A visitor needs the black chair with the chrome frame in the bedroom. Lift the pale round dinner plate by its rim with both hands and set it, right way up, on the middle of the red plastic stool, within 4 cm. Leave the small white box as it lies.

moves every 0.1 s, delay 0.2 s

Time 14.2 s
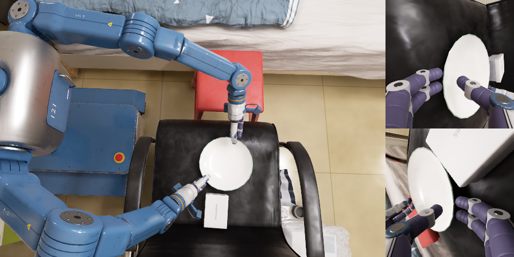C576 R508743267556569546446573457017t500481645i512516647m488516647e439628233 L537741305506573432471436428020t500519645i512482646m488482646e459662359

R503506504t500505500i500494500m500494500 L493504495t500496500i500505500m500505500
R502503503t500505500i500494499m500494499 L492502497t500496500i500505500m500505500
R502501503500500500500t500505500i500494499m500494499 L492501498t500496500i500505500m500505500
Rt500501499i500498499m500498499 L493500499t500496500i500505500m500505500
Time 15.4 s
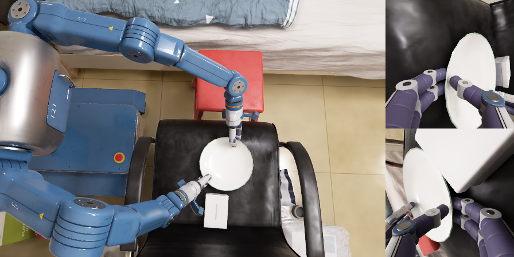C576 R511747269558568545445573460000t500490644i512507646m488505646e444631239 L537746302509573432471437428000t500508645i512490647m488493646e459664357

R498496500 L494493500m500509496
R498491501 L495489501
R499482504 L495482505
R500476510 L495476511499499499500
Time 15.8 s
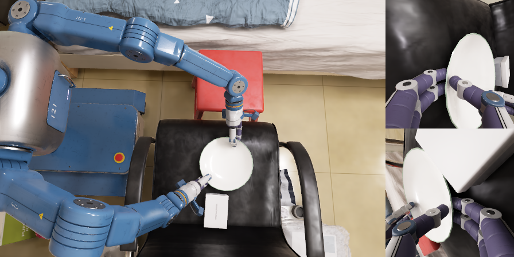C576 R511747269558568545444573460000t500490644i512507646m488505646e443631239 L537745302509573432471437428000t500508645i512491647m488493646e459664357

R502473519499498500500 L496473522499497500500
R504472529498495500500 L496473533498495500500
R506477537498492500500 L495479542497493500500
R507483541498491500500 L495485548497492500500
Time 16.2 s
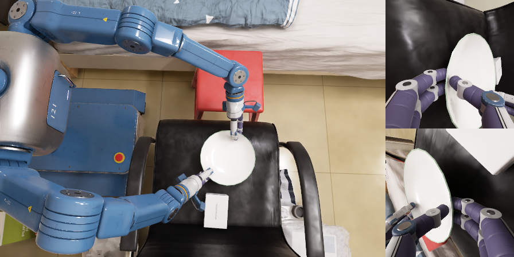C576 R512737274557569545445572458000t500490644i512507646m488505646e441624243 L537736308511572432474436428000t500508645i512491647m488494646e458655359

R508490542499490500500 L495492550498491500500
R509494544499490499500 L496496551499490500500
R509498544500490499500 L496499550500490500500
R510500545501489499500 L495501551500490500500
